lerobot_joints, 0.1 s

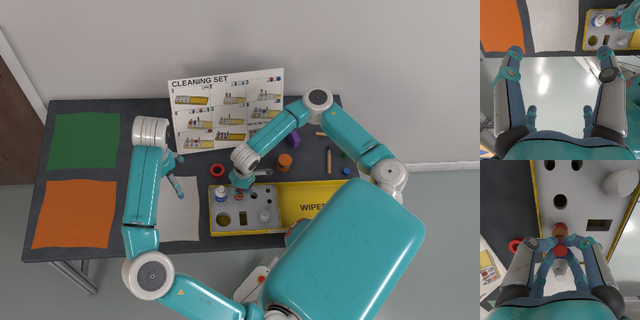R joints 83 35 -79 104 86 -84 -6, 400 -72 907, -1 0 -100, -2 100 0, 13, tips 0 -13 122, 13 0 122, 0 14 121, -14 0 122. L joints 112 48 -71 72 -69 110 -37, 491 174 1222, 0 0 -100, 0 -100 0, 126, tips 0 73 123, 73 0 123, 0 -73 123, -73 0 123. Torso joints 443. Base. Camera 87 436 2167, 27 -41 -87, -75 -66 8
{"right_j1.pos": 82.5, "right_j2.pos": 35.2, "right_j3.pos": -78.5, "right_j4.pos": 104.5, "right_j5.pos": 85.6, "right_j6.pos": -83.5, "right_j7.pos": -5.9, "right_grip.pos": 11, "right_thumb_x.pos": 0.0, "right_thumb_y.pos": -13.1, "right_thumb_z.pos": 122.0, "right_index_x.pos": 13.3, "right_index_y.pos": 0.0, "right_index_z.pos": 121.5, "right_middle_x.pos": 0.0, "right_middle_y.pos": 13.7, "right_middle_z.pos": 121.4, "right_ring_x.pos": -13.6, "right_ring_y.pos": 0.0, "right_ring_z.pos": 121.6, "left_j1.pos": 111.6, "left_j2.pos": 47.9, "left_j3.pos": -70.6, "left_j4.pos": 71.7, "left_j5.pos": -68.6, "left_j6.pos": 110.0, "left_j7.pos": -37.2, "left_grip.pos": 100, "left_thumb_x.pos": 0.0, "left_thumb_y.pos": 72.7, "left_thumb_z.pos": 123.1, "left_index_x.pos": 72.8, "left_index_y.pos": 0.0, "left_index_z.pos": 123.1, "left_middle_x.pos": 0.0, "left_middle_y.pos": -72.8, "left_middle_z.pos": 123.1, "left_ring_x.pos": -72.8, "left_ring_y.pos": 0.0, "left_ring_z.pos": 123.1, "t1.pos": 442.5, "forward.pos": 0.0, "left.pos": 0.0, "turn_left.pos": 0.0}

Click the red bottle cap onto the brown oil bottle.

{"right_j1.pos": 81.8, "right_j2.pos": 34.9, "right_j3.pos": -79.0, "right_j4.pos": 104.1, "right_j5.pos": 84.7, "right_j6.pos": -83.0, "right_j7.pos": -6.1, "right_grip.pos": 0, "right_thumb_x.pos": 0.0, "right_thumb_y.pos": 17.5, "right_thumb_z.pos": 97.4, "right_index_x.pos": -26.3, "right_index_y.pos": 0.0, "right_index_z.pos": 82.4, "right_middle_x.pos": 0.0, "right_middle_y.pos": -26.2, "right_middle_z.pos": 83.1, "right_ring_x.pos": 26.0, "right_ring_y.pos": 0.0, "right_ring_z.pos": 82.3, "left_j1.pos": 111.6, "left_j2.pos": 47.9, "left_j3.pos": -70.6, "left_j4.pos": 71.7, "left_j5.pos": -68.6, "left_j6.pos": 110.0, "left_j7.pos": -37.2, "left_grip.pos": 100, "left_thumb_x.pos": 0.0, "left_thumb_y.pos": 72.7, "left_thumb_z.pos": 123.1, "left_index_x.pos": 72.8, "left_index_y.pos": 0.0, "left_index_z.pos": 123.1, "left_middle_x.pos": 0.0, "left_middle_y.pos": -72.8, "left_middle_z.pos": 123.1, "left_ring_x.pos": -72.8, "left_ring_y.pos": 0.0, "left_ring_z.pos": 123.1, "t1.pos": 442.5, "forward.pos": 0.0, "left.pos": 0.0, "turn_left.pos": 0.0}
